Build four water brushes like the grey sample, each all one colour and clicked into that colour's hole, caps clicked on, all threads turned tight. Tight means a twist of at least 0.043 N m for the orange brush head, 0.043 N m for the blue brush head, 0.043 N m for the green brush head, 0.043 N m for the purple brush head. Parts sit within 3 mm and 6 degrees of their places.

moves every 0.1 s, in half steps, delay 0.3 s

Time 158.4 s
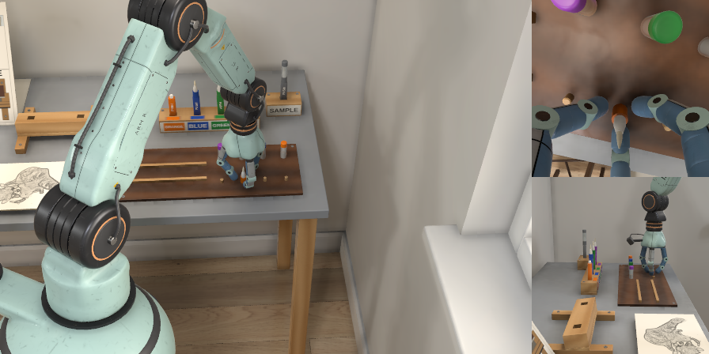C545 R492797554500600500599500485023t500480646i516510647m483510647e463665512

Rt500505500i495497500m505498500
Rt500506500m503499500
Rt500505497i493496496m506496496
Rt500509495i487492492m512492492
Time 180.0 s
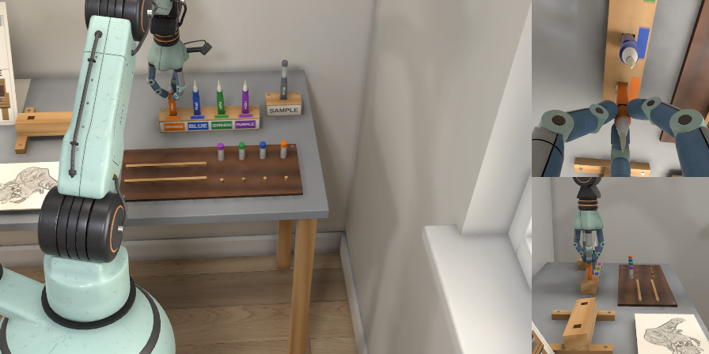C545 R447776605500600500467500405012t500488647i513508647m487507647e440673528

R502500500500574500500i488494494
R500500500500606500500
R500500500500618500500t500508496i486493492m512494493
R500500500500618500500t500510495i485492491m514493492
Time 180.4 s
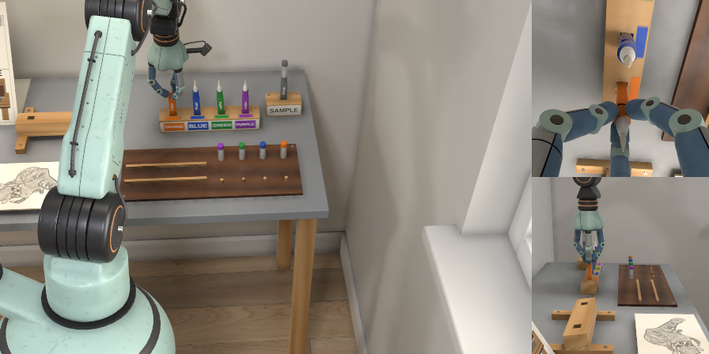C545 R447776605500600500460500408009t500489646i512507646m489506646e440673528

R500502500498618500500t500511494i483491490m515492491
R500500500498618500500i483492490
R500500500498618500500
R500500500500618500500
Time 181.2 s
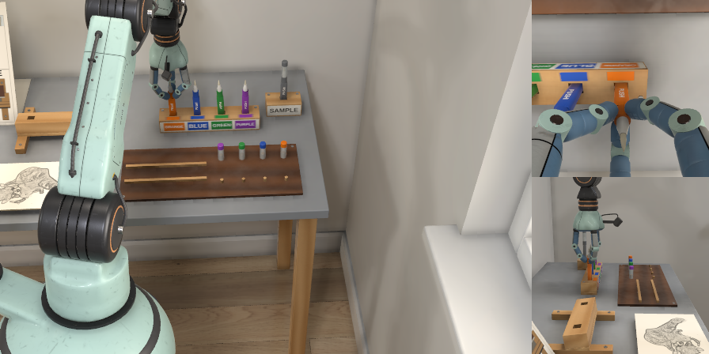C545 R447776604500600500416500554009t500489646i512506646m490506646e440673528

R500500500500618500500
R500500500498618500500
R500500500498618500500
R500500500500618500500
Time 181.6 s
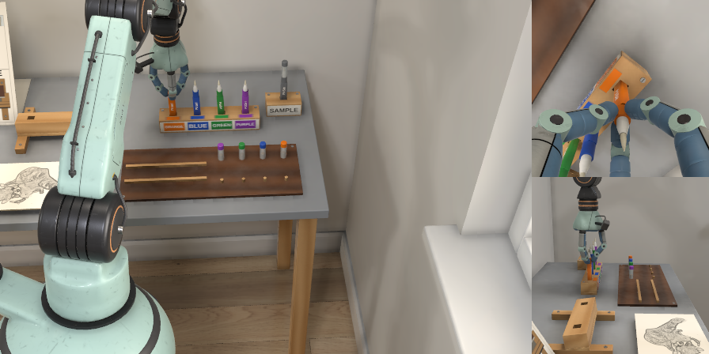C545 R447776604500600500490500599009t500489646i512506646m490506646e440673528

R502500500500618498500
R502500500500616500500
R500500500500618500500
R500500500500618500500m515493492
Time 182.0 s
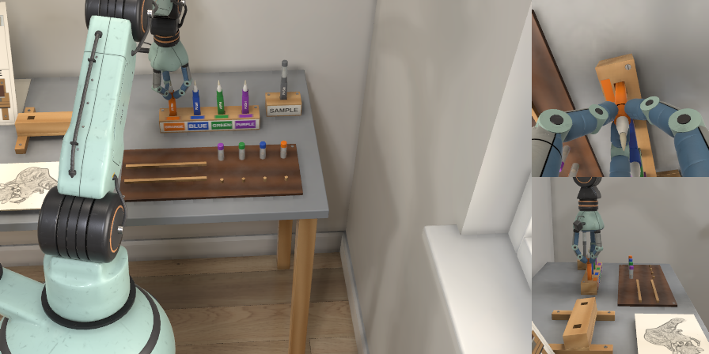C545 R447776604500600500571500570009t500489646i512506646m490506646e440673528

R500500500498618500500
R502500500498620500500
R502500500500618500500
R500500500500618498500
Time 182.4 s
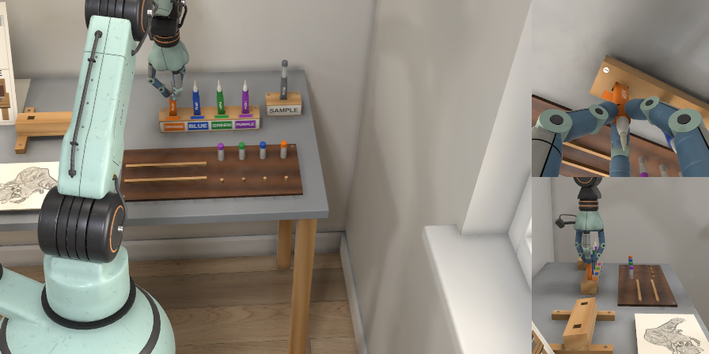C545 R447776604500600500599500490009t500489646i512506646m490506646e440673528

R500500500498618498500
R500500500500592500500
R500500500500546500500
Ri482492489m514493492
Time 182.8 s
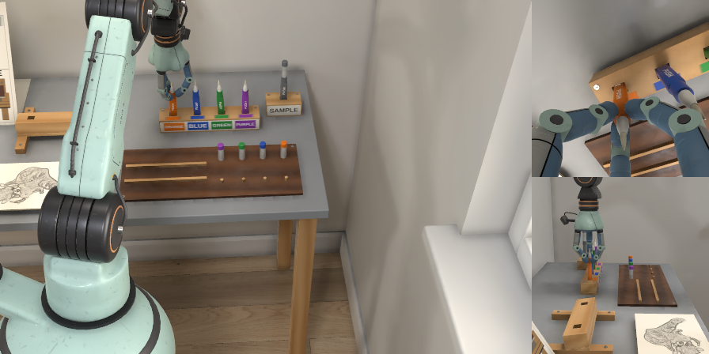C545 R447776604500600500554500416009t500489646i512506646m490506646e440673528

Rt501509496i484493491m512495494
Rt501507497i487495493m510496496
Rt500503499i493497497m505498498
Rt500500499i500499500m501500500
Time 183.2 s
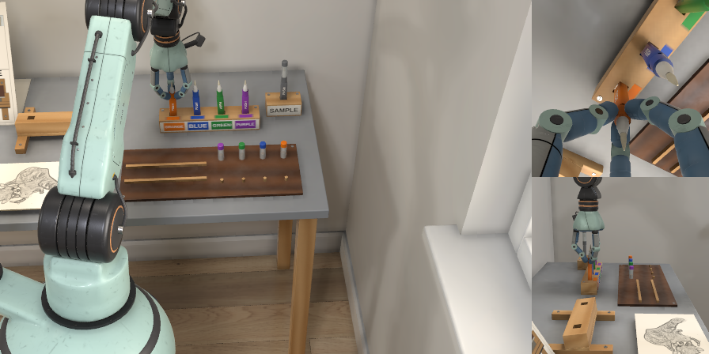C545 R447776604500600500515500401009t500489646i512506646m490506646e440673528

R500498500t500498500i502501500m499501500
Rt500496499i503502499m497502499
R502498500500476500500i503502499
R502498500500432500500t500498500
R500500500502402500500i500500501
R500502500502392500500i499500500
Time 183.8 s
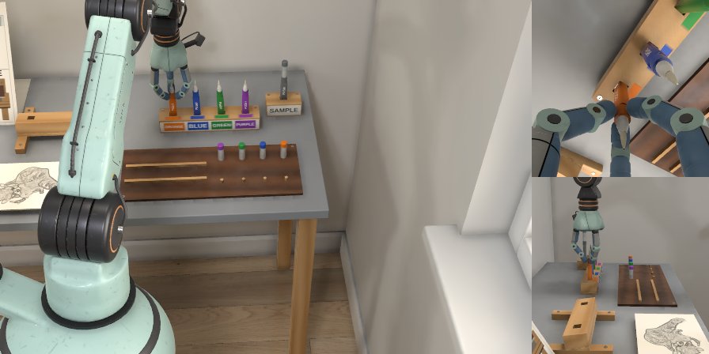C545 R447776604500600500515500401014t500486646i515507646m488507647e440673528

R500500500500392500500t500499500i499500500m498501500
R500500500500392500500t500498500
R500500500500392502500m498501501
R500500500500392502500t500498501
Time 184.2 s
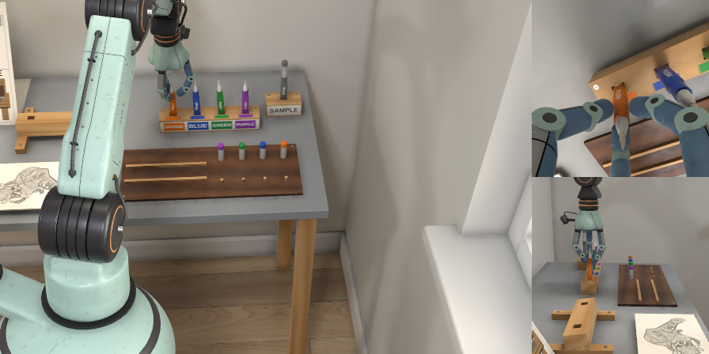C545 R447776604500600500571500430018t500484646i516508646m486508646e440673528

R500502500500392500500
R500502500502392500500i501501501
R500500500502392500500
R500500500500392500500
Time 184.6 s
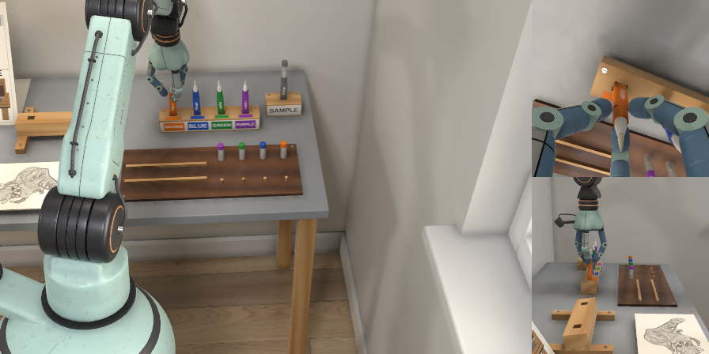C545 R447776604500600500600500504020t500482646i515508646m484509647e440673528

R500500500500392500500
R500500500500392500500
R500500500500416500500
R500500500500460500500
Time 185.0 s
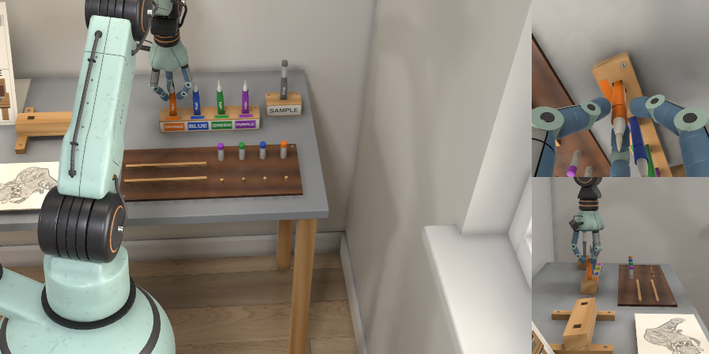C545 R447776604500600500566500575022t500481647i516509647m484509647e440673528

R500500500
hold
R500500500500500500500
hold
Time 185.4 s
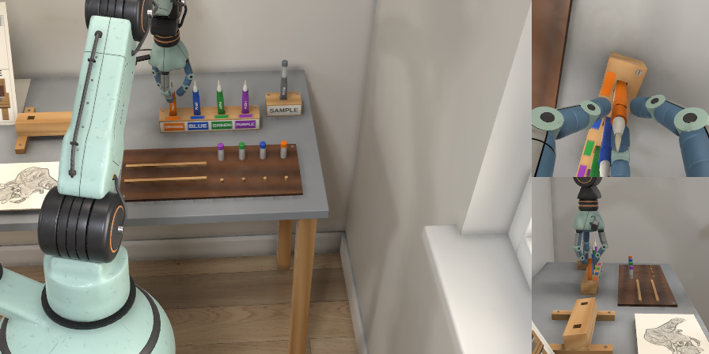C545 R447776604500600500513500599022t500481647i516509647m484509647e440673528

hold
Rt500505500i495497500m505497500
hold
Rt500505500i495497500m505497500
Rt500501500i494497500m505497500
Ri494497499m501499499
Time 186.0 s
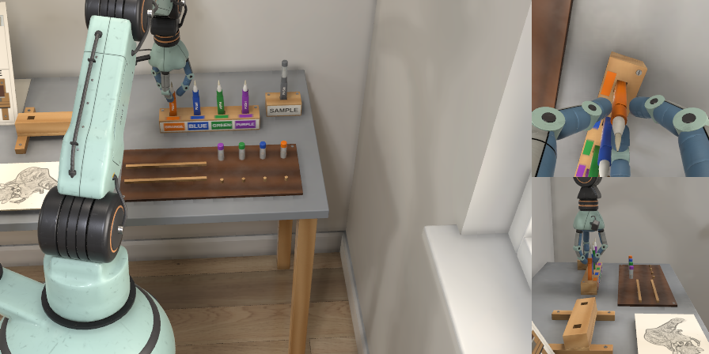C545 R447776604500600500513500599018t500484647i515508647m485508647e440673528

Rt500504498i495497497m505497497
Rt500509496i491495494m510494494
Rt500510496i491495494m511494494
R500500500500524500500
R500502500500564500500t500508496
R500502500500592500500i490495494
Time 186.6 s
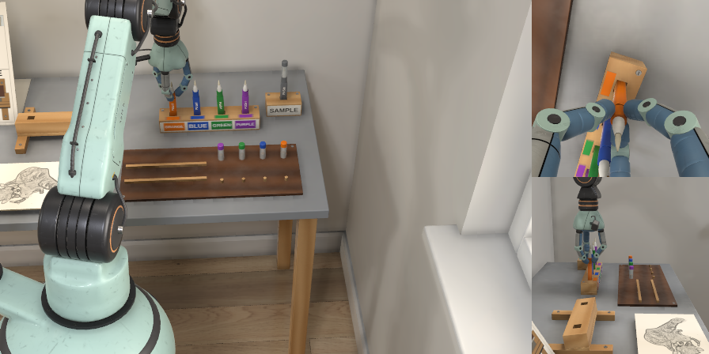C545 R447776604500600500513500599011t500486647i511506647m488506647e440673528

R500502500498602500500t500509495i489494493m511492493
R500502500498602500500i487493492m512491492
R500500498500602500500t500510495i486493492m514490492
R500500498500602500500
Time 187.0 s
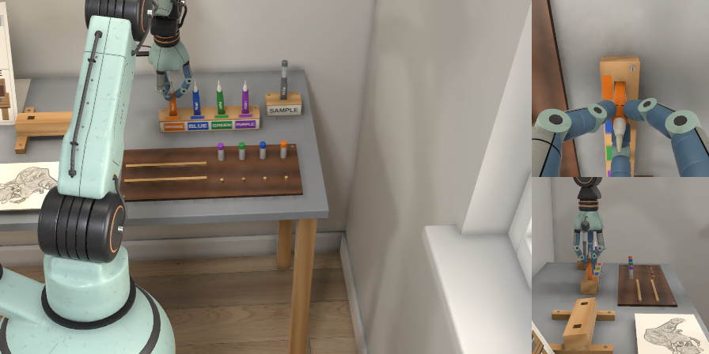C545 R447776604500600500552500585010t500487646i511506647m489507647e440673528

R500500500500604500500m513491492
R498500500500602500500
R498500500500602500500
R500502500500596500500
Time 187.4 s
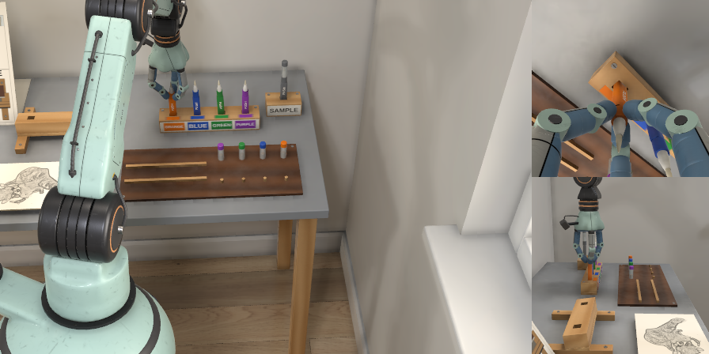C545 R447776604500600500597500525009t500487646i511505646m489507647e440673528

R500502500500588500500i484495492m510488493
R500500500498576500500
R500500500498560500500i483496491m508487493
R500502500500540498500
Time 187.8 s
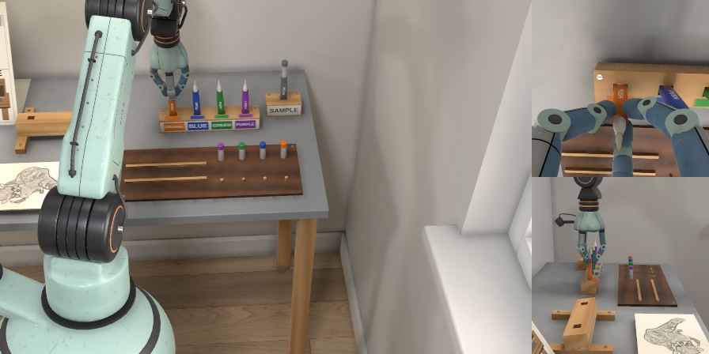C545 R447776604499600500588501452009t500487646i512504647m492508646e440673528

R500500500500518498500i482498491m506485493
hold
Ri482499492m506483493
hold
